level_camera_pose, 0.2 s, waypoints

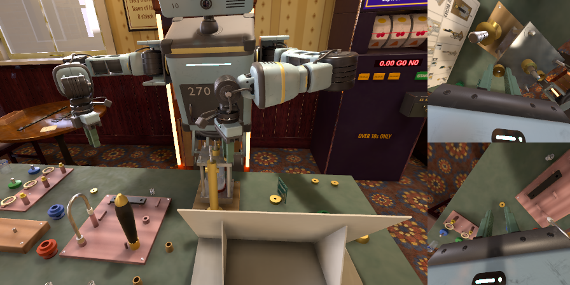R -466 384 758, 0 100 0, 78 0 -63, 26. L 27 377 612, 0 100 -1, -29 0 96, 25. Base. Camera 1346, -2 47 88, 100 5 0
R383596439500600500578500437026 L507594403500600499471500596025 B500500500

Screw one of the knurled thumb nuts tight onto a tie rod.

R383596440 L507594403500600499471500596040
